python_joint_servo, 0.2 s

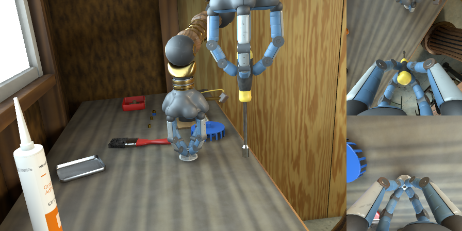R joints 21 63 -93 81 63 -83 28, 694 -2 978, 0 0 -100, 83 55 0, 12, tips 0 -14 178, 15 -1 178, 0 17 178, -16 -1 178. L joints 55 100 -98 116 95 -78 127, 617 251 1249, 0 0 -100, -38 -92 0, 26, tips 0 23 177, 22 0 178, 0 -23 178, -21 0 178. Torso joints 565. Base. Camera 863 868 1383, -14 -94 -32, -98 18 -9
right.servo_j([0.371, 1.093, -1.631, 1.409, 1.099, -1.441, 0.496])
right.gripper.move(0.012)
right.move_thumb(0.000, -0.014, 0.178)
right.move_index(0.015, -0.001, 0.178)
right.move_middle(0.000, 0.017, 0.178)
right.move_ring(-0.016, -0.001, 0.178)
left.servo_j([0.956, 1.749, -1.716, 2.019, 1.665, -1.358, 2.217])
left.gripper.move(0.026)
left.move_thumb(0.000, 0.023, 0.177)
left.move_index(0.022, 0.000, 0.178)
left.move_middle(0.000, -0.023, 0.178)
left.move_ring(-0.021, 0.000, 0.178)
torso.move(0.565)
base.move(0.000, 0.000, 0.000)

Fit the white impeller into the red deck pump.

right.servo_j([0.392, 1.109, -1.617, 1.453, 1.110, -1.475, 0.506])
right.gripper.move(0.000)
right.move_thumb(0.000, -0.001, 0.171)
right.move_index(-0.002, -0.001, 0.167)
right.move_middle(0.000, -0.002, 0.166)
right.move_ring(0.002, 0.000, 0.167)
left.servo_j([0.956, 1.750, -1.716, 2.020, 1.665, -1.358, 2.218])
left.gripper.move(0.012)
left.move_thumb(0.002, 0.007, 0.168)
left.move_index(0.004, -0.003, 0.169)
left.move_middle(0.001, 0.001, 0.164)
left.move_ring(-0.006, 0.001, 0.170)
